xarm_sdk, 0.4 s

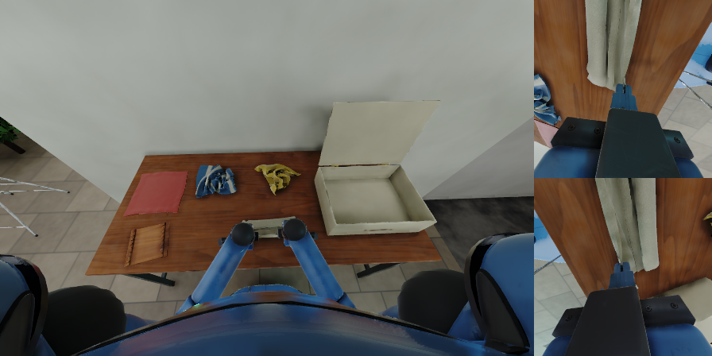R 368 -101 89, 26 0 -97, 97 0 26, 2. L 360 66 89, 26 0 -97, -97 0 -26, 2. Base. Camera 103 -3 874, 60 -3 -80, -4 -100 0
right.set_servo_cartesian([368.4, -101.5, 89.2, 164.9, -0.2, 90.1])
right.set_gripper_position(21)
left.set_servo_cartesian([360.2, 66.1, 89.4, -165.0, -0.2, -90.0])
left.set_gripper_position(22)
base.move(0.0, 0.0, 0.0)

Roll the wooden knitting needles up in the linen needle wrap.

right.set_servo_cartesian([414.7, -101.4, 109.0, 170.9, -0.2, 90.1])
right.set_gripper_position(0)
left.set_servo_cartesian([405.6, 66.1, 108.3, -171.1, 0.0, -90.0])
left.set_gripper_position(0)
base.move(-0.1, 0.2, 0.0)
